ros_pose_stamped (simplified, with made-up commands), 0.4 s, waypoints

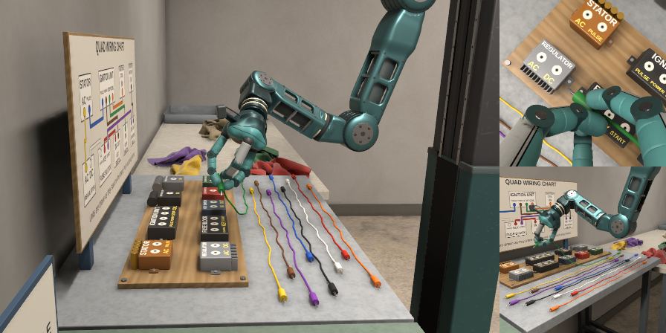R 509 171 1035, 42 30 -85, 24 -95 -22, 11, tips 0 15 130, 11 7 151, -11 6 151. Base. Camera 551 1150 1310, -10 -97 -24, -100 9 3
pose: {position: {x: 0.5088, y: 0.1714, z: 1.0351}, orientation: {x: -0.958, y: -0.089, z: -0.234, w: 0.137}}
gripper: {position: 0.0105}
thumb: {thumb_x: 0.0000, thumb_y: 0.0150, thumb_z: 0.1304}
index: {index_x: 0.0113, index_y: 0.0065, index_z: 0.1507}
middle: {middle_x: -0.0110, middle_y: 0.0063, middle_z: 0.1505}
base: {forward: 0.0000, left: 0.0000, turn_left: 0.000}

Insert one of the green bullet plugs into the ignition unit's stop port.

pose: {position: {x: 0.5503, y: 0.1301, z: 1.0349}, orientation: {x: -0.930, y: -0.209, z: -0.300, w: -0.037}}
gripper: {position: 0.0000}
thumb: {thumb_x: 0.0000, thumb_y: 0.0151, thumb_z: 0.1303}
index: {index_x: -0.0049, index_y: -0.0021, index_z: 0.1400}
middle: {middle_x: 0.0050, middle_y: -0.0029, middle_z: 0.1399}
